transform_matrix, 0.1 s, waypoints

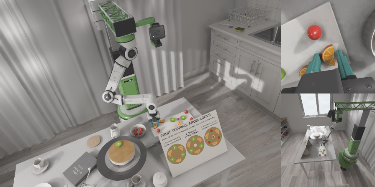R 605 35 28, -1 1 -100, -23 -97 0, 39. Base. Camera 1663 -257 1199, -78 17 -60, 32 93 -16
matrix: 0.973 -0.232 -0.008 0.605 -0.232 -0.973 0.006 0.035 -0.009 -0.004 -1.000 0.028; gripper: 0.039
base: 0.000 0.000 0.000

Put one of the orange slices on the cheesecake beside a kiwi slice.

matrix: 0.971 -0.241 -0.005 0.605 -0.241 -0.971 0.007 0.035 -0.007 -0.006 -1.000 0.024; gripper: 0.034
